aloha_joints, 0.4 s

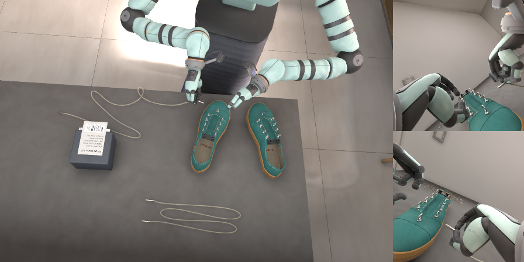R joints 50 33 -50 119 37 -102 119, 518 -36 68, 31 30 -90, 95 -19 26, 0, tips 14 31 90, 16 43 92, 6 37 57. L joints 39 51 -49 122 -8 -45 99, 524 74 99, 57 -48 -67, -68 18 -71, 7, tips 14 -26 91, 15 -53 92, 6 -37 62. Torso joints 210. Base. Camera 1020 50 1014, -39 -5 -92, -28 96 6
[0.683, 0.897, -0.863, 2.138, -0.134, -0.788, 1.732, 0.08, 0.014, -0.026, 0.091, 0.015, -0.053, 0.092, 0.006, -0.037, 0.062, 0.879, 0.572, -0.871, 2.076, 0.646, -1.784, 2.074, 0.00, 0.014, 0.031, 0.090, 0.016, 0.043, 0.092, 0.006, 0.037, 0.057, 0.210, 0.000, 0.000, 0.000]

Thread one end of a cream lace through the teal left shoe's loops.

[0.562, 0.812, -0.840, 2.060, -0.475, -0.605, 1.766, 0.09, 0.014, -0.026, 0.091, 0.015, -0.053, 0.092, 0.006, -0.037, 0.062, 0.883, 0.398, -0.978, 1.959, 0.424, -1.847, 2.202, 0.01, 0.015, 0.035, 0.089, 0.017, 0.039, 0.090, 0.006, 0.037, 0.056, 0.211, 0.000, 0.000, 0.000]
